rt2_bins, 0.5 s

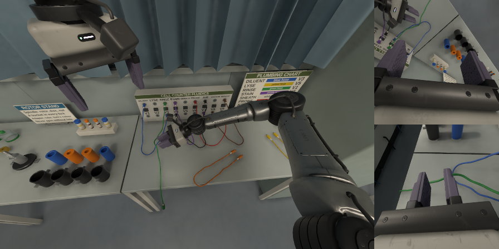R 535 -172 141, 37 86 -36, 92 -38 4, 25. L 471 -76 477, 0 0 -100, 0 100 0, 94. Base. Camera 220 -51 606, 51 -44 -74, -65 -76 0

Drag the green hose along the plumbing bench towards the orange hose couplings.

0 105 145 107 113 133 198 186 128 128 128 128 128 128 0 128 128 128
